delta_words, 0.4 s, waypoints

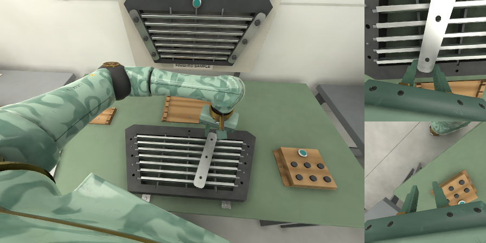R 468 392 33, 0 100 0, -87 0 48, 32. L 113 466 293, -1 100 0, -94 -1 35, 34. Base. Head 23 53. Camera 544, 0 80 61, 100 0 0

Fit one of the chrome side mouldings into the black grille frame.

R right 0 tipaway 0 L right 101 near 7 cw 3 close 33 B500500500 E500500
